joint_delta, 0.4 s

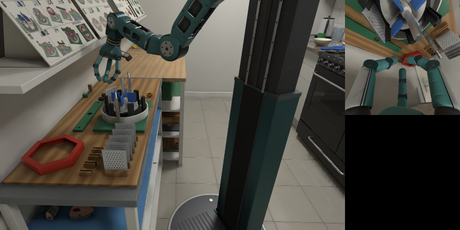R joints 54 28 86 -4 -88 -125, 420 -364 209, 38 27 -88, 15 93 35, 27, tips 0 -22 152, 19 11 153, -19 11 152. Torso joints 836. Base. Camera 525 600 527, -35 -81 -47, -92 40 0

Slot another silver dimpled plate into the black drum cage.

R373398688425479470501t500501500i500500500m501500500 B500500500
